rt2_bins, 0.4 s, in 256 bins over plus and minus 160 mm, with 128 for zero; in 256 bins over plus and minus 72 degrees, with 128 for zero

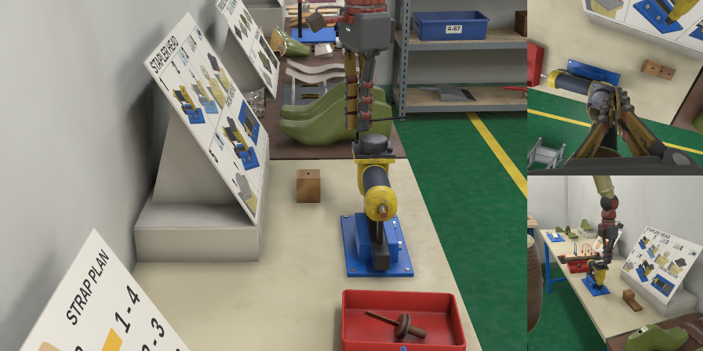R 514 65 990, 1 0 -100, 35 -94 0, 3. Base. Camera 583 1171 1355, 8 -92 -39, -100 -7 -3

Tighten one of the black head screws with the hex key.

0 129 126 130 127 128 193 255 128 128 128
